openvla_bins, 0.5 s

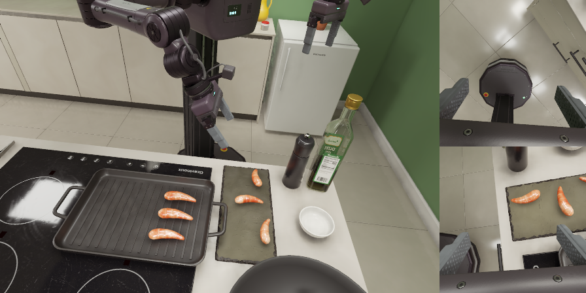R 17 -47 698, 48 69 53, -14 66 -73, 110. L 297 -304 786, -6 76 65, -77 38 -51, 110. Camera 567, 6 -76 -65

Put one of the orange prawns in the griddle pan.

138 129 129 123 121 122 255 128 128 128 128 128 128 255
